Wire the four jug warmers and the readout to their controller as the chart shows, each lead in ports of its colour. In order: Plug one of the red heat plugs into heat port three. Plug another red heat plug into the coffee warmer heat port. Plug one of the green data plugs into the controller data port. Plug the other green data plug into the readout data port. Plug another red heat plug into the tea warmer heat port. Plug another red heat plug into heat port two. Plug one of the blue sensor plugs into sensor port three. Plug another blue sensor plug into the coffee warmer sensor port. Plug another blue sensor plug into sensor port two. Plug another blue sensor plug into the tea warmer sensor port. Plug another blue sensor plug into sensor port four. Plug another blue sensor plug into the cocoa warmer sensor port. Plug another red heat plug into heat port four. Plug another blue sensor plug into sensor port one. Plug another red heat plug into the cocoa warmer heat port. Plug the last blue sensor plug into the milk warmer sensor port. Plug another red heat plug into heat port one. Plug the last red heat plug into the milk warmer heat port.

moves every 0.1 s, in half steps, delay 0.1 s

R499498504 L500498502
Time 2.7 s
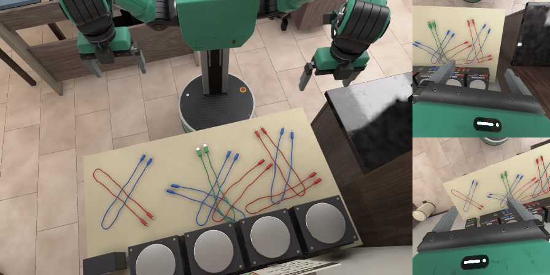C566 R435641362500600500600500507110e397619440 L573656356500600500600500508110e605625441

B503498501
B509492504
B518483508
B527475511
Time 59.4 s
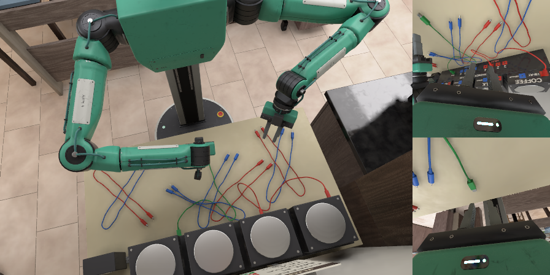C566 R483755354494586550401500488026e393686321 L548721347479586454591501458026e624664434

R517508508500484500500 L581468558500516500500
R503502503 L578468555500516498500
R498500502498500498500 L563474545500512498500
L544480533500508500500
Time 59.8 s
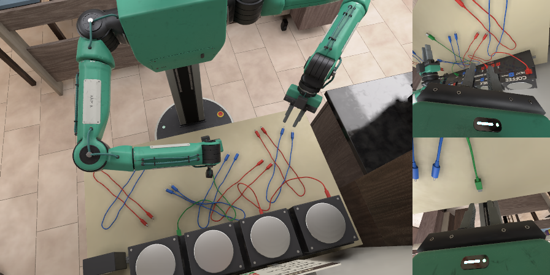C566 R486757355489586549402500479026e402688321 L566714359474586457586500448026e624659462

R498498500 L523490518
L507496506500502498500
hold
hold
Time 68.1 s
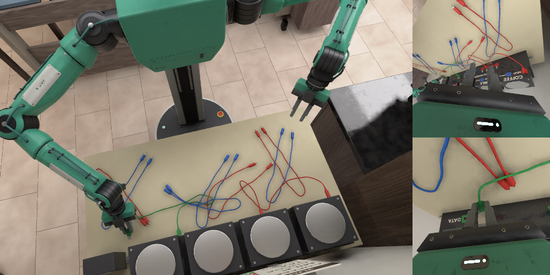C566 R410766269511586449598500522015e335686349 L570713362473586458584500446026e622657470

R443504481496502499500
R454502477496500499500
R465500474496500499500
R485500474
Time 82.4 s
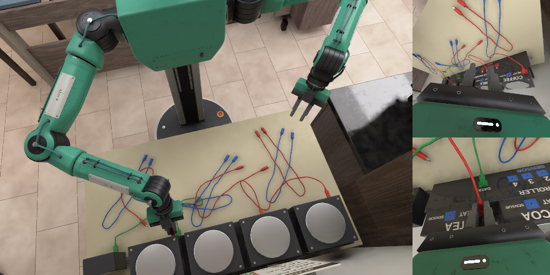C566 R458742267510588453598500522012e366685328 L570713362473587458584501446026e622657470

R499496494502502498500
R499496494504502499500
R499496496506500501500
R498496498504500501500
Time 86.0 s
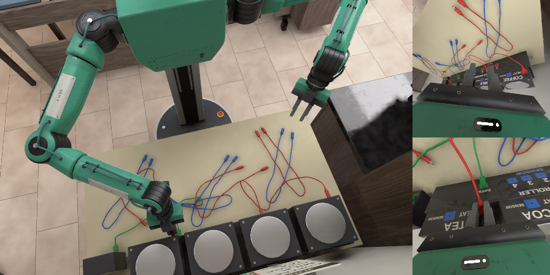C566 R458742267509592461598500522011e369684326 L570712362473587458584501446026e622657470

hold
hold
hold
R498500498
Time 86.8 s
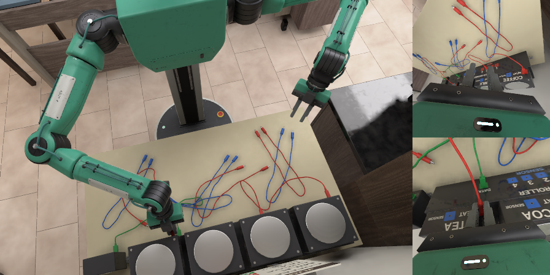C566 R458742267509591460598500522011e368684326 L570713362472587458584501446026e622657470

hold
R497498505500500500511
hold
hold
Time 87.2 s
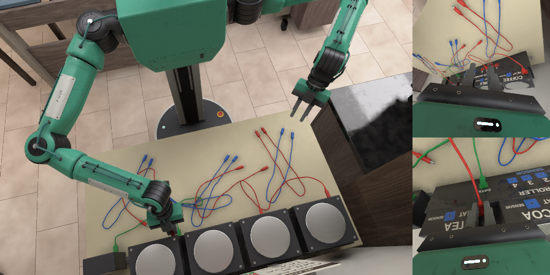C566 R458742267509591460598500522022e368684326 L570713362473587458584501446026e622657470

R498498502
R498496502
R497478512
R492458527500496500500
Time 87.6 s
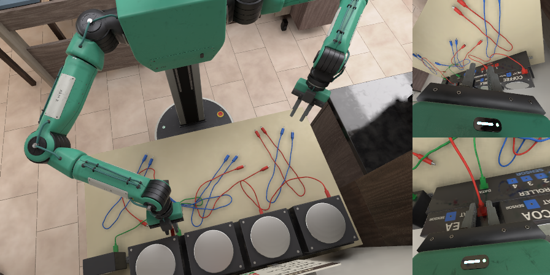C566 R458742268509591460598500522022e368684327 L570713362473587458584501446026e622657470

R486452552498486500500
R476458570496474499504e440474521
R452472559497464497500e418476537
R426486536497458497500
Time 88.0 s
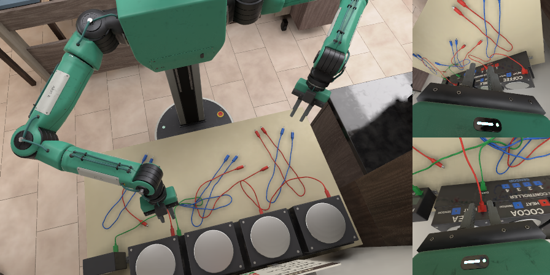C566 R454732279515590460594500535026e360680329 L570713362472587458584501446026e622657470

R409500510497458497500
R406506491495460497500
R407512485497462495500
R411520486497464495500
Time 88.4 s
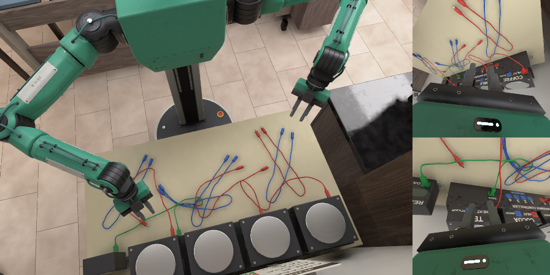C566 R435733280528589464579500562026e340676341 L570713362473587458584501446026e622657470

R433542489497468497500
R461566493497474497500e485512519
R482580498497478497500e501518504
R494582501498482500500
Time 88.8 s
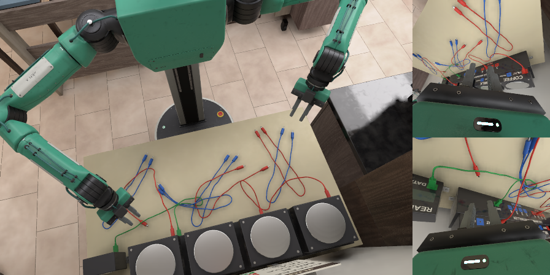C566 R423744278538587469563500577026e330676350 L570712362473587458584501446026e622657470

R500568502498488500500
R499550504498492498500
R499526504
R500508502500498500500
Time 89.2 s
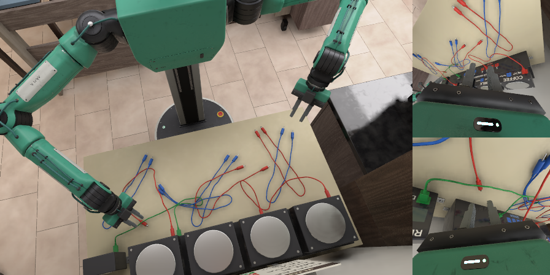C566 R423758278542587472556500583026e332681350 L570713362473587458584501446026e622657470

R500498502
hold
hold
hold
R493508505505500507486
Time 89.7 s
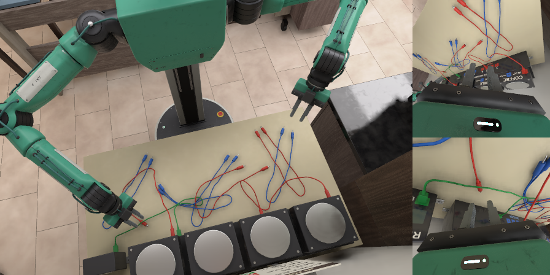C566 R423758278542587473556500583026e332682350 L570713362473587458584501446026e622657470

R486518509509498514500
R483526512514496522500
R480528514517496524500
R480528514517498526500
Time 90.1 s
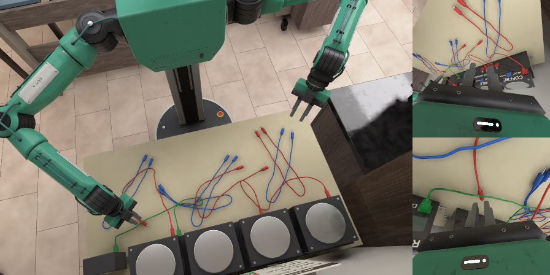C566 R420762280531593480554500584012e334682348 L570713362473587458584501446026e622657470

R480530514515498526500
R483532512514498522500
R486534509511498517500
R492532506506498510500e522506483
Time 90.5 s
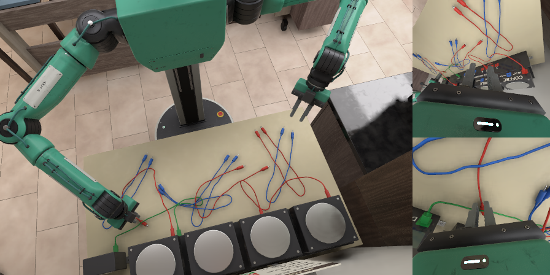C566 R416769282515598491553500585012e340683343 L570713362473587458584501446026e622657470

R497526503
R498512502
R499504504
hold
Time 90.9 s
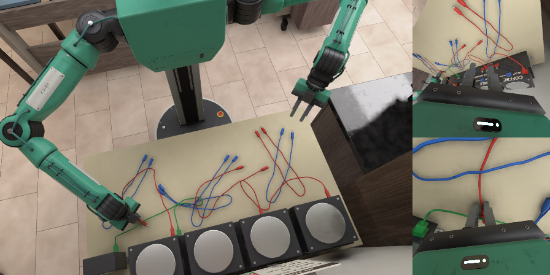C566 R416774282512599493552500585013e342684341 L570713362473587458584501446026e622657470

hold
R500500502500500500487
hold
hold
hold
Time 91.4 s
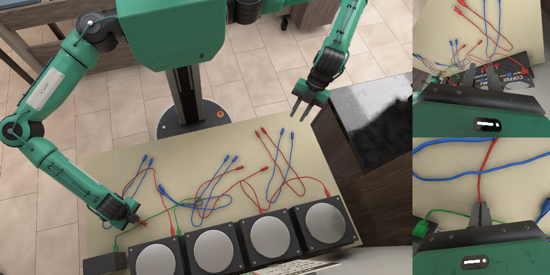C566 R416774282512599492552500585003e342684341 L570713362473587458584501446026e622657470

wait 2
R494496517
R487492532
R479492536
R479496538
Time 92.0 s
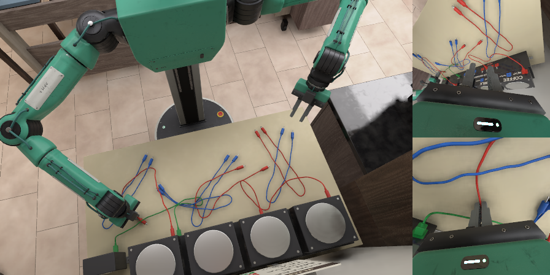C566 R414774285512599493552500585003e340684343 L570713362473587458584501446026e622657470

R481500537
R485504531500500500511
R492504519
hold
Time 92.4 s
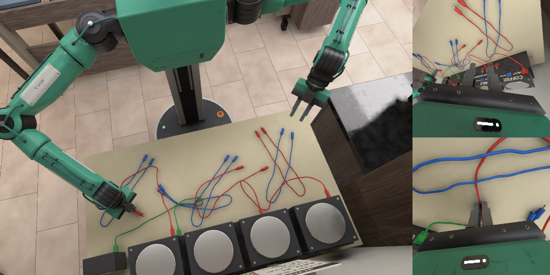C566 R411774293512599492552500585014e335683348 L570713362473587458584501446026e622657470

hold
R498494502
R500476500
R502458498497500495500
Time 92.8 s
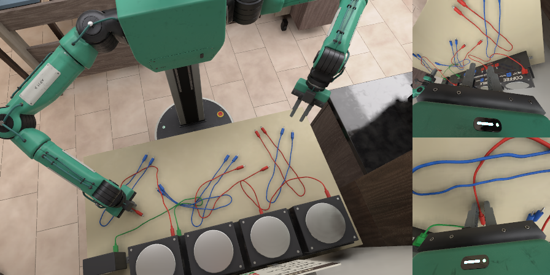C566 R410774293512599493552500585014e334683348 L570713362473587458584501446026e622657470

R512452494489500483500
R519454490483500474512
R524458487480500469500
R524462485481500467500
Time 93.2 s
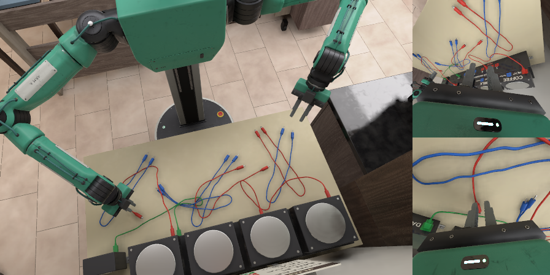C566 R413764292523596486552500585022e330680352 L570713362473587458584501446026e622657470

R519468488484500472500
R514478493488500481500
R509488496492500488500
hold
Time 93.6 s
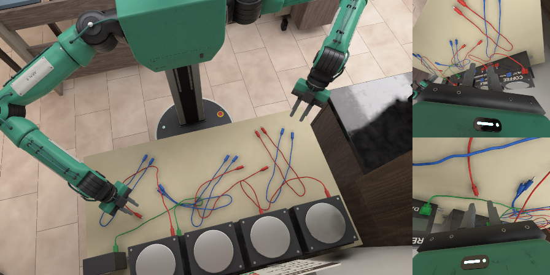C566 R417758289541588475552500585026e325679357 L570713362473587458584501446026e622657470

R500498502
hold
hold
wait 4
R499516496e509502490
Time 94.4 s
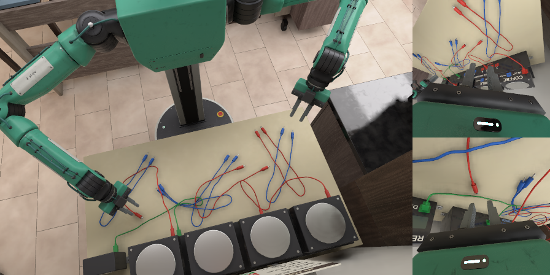C566 R417758289543586474552500585026e325679358 L570713362473587458584501446026e622657470

R499534487500498502500
R500546484500496502500
R499552485
R497548493
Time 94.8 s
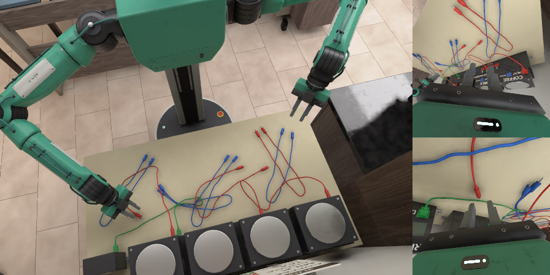C566 R418764286543587475551500586026e328681355 L570713362473587458584501446026e622657470

R498538500
R500526502
R500516502
R500506502
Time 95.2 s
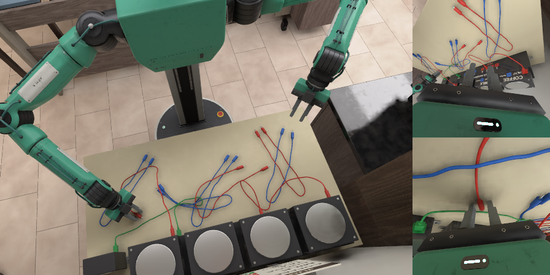C566 R417773285543587475551500586026e330685354 L570713362473587458584501446026e622657470

hold
hold
R500506502500498500474
hold
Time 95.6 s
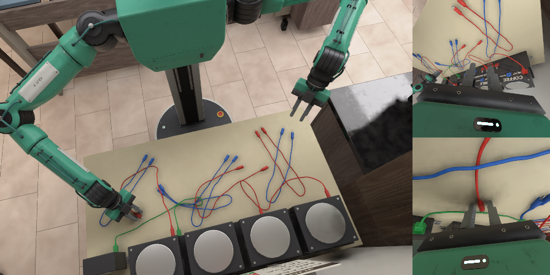C566 R417773285543587475551500586026e330685354 L570713362473587458584501446026e622657470

hold
hold
hold
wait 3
R495480505500502500500
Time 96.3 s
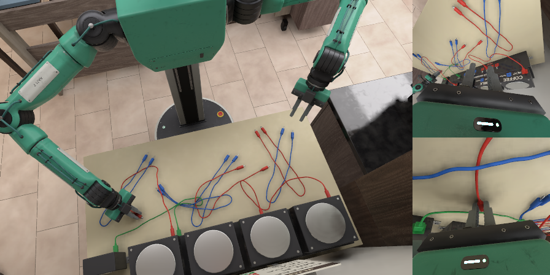C566 R417773285543587475550500587011e330685354 L570713362473587458584501446026e622657470

R492452508
R502420509500506500500
R520406511500512500500e490464500
R547412511500516500500
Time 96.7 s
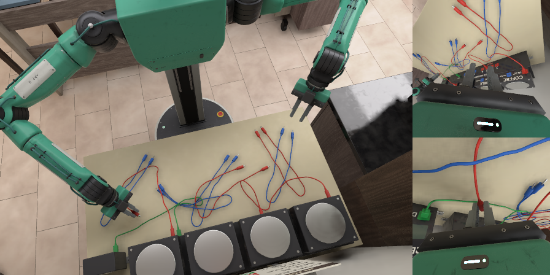C566 R417762287542587473553500585011e327681356 L570713362473587458584501446026e622657470

R571426512500516500500
R585440513500514500500
R591446515500514500500
R593448517500516500500
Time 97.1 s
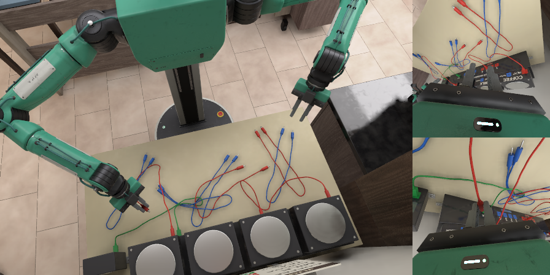C566 R433746289539587468563500578011e330679351 L570713362473587458584501446026e622657470

R593448517500516500500
R593450517500514500500e569502442
R593450517500514500500
R593450517500516500500
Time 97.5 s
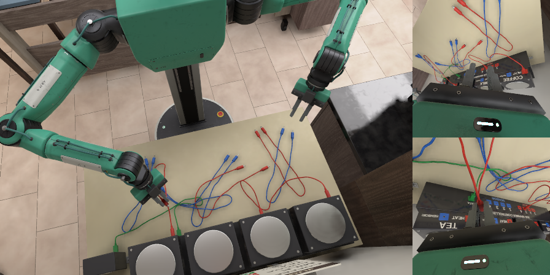C566 R453736292535587464571500570011e343681340 L570713362473587458584501446026e622657470

R593454517500516500500
R594462518500516500500
R598470518500516500500
R601484517498516500500e610506460
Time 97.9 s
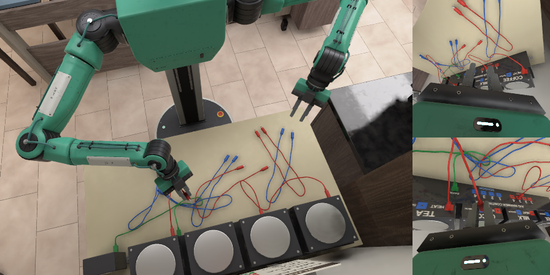C566 R474727296530587461579500561011e362682328 L570713362473587458584501446026e622657470

R602498519498516500500e614508467
R600514519500516500500e616518477
R596526518500516500500e614524487
R593536517498516500500e610528496
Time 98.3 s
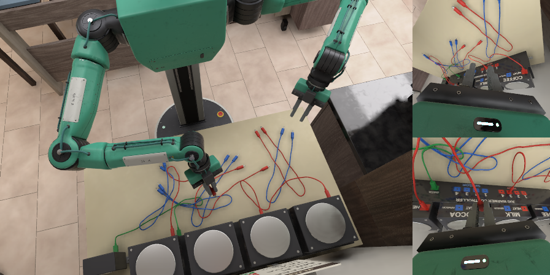C566 R497728299525587457586501551011e387684321 L570713362473587458584501446026e622657470

R593540517498516498500e608528504
R591544517500514498500
R591544517500514500500
R591544517498514500500
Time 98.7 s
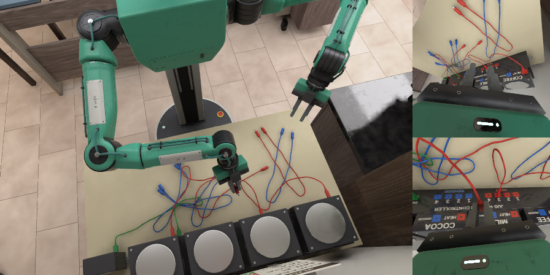C566 R517737302519587454592501540011e411690322 L570713362473587458584501446026e622657470

R591544517498514498500e608522531
R588544510498514498500e605516536
R582546498500514500500e601514542
R569546477500514500500e593510542
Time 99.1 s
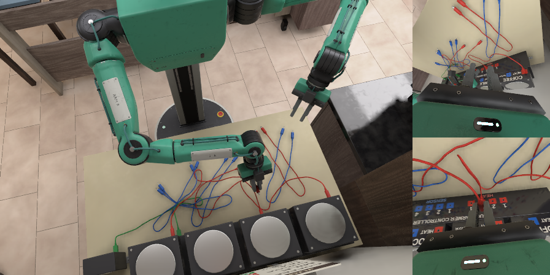C566 R537747305514587452595501530011e433695328 L570713362473587458584501446026e622657470

R553542457500512498500
R532534450498508498500
R514524456498504498500
R502512472
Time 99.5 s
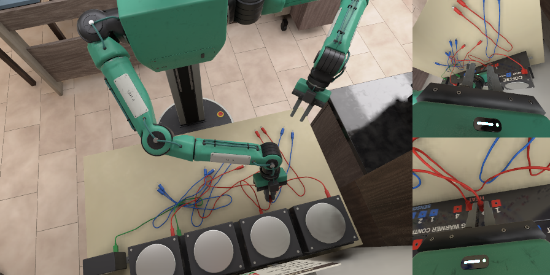C566 R548756296510587451598501522011e450696336 L570713362473587458584501446026e622657470

hold
hold
hold
hold
hold
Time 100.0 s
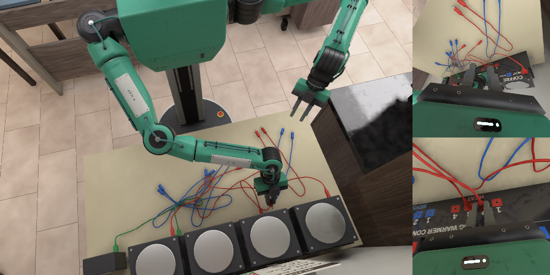C566 R548757294511586451598500522011e451696337 L570713362473587458584501446026e622657470

R496496499
hold
R496496499
hold
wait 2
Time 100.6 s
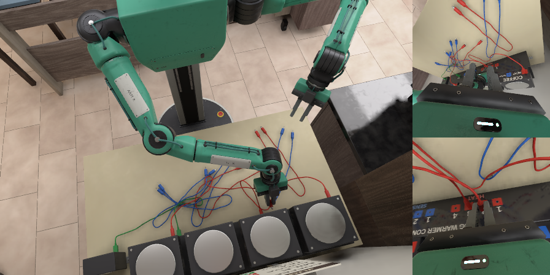C566 R548757293511586451598500522011e451696337 L570713362473587458584501446026e622657470

hold
hold
hold
hold
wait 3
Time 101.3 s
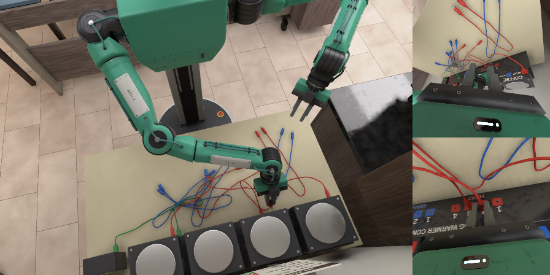C566 R548757293511586451598500522011e451696337 L570713362473587458584501446026e622657470

hold
hold
hold
hold
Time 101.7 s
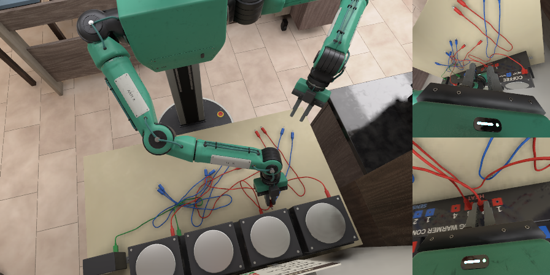C566 R548757293511586451598500522011e451696337 L570713362473587458584501446026e622657470

hold
hold
R500510492
R504522484498500500500
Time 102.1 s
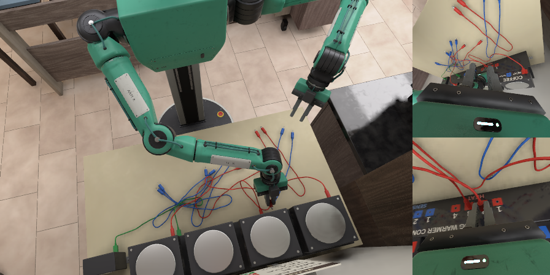C566 R548757293511586451598500522011e451696337 L570713362473587458584501446026e622657470

R502530490
R500528498
R497518497
R497506493
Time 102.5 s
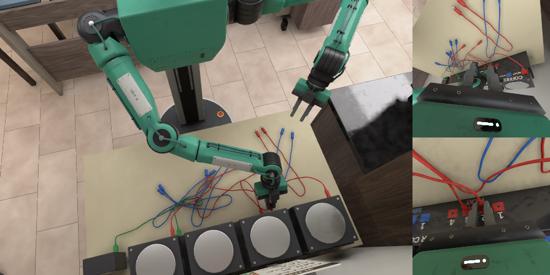C566 R549763291511586450598500522011e454698340 L570713362473587458584501446026e622657470

R500500490
R501498486
R500498484
R501500480
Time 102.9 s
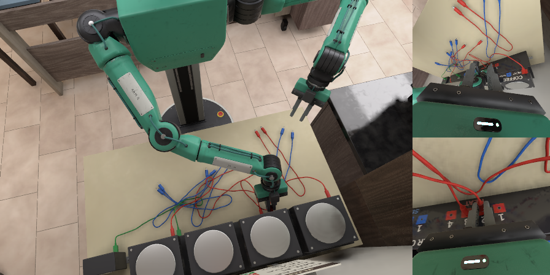C566 R549764289511586451598500522011e455698341 L570712362473587458584501446026e622657470

hold
hold
hold
hold
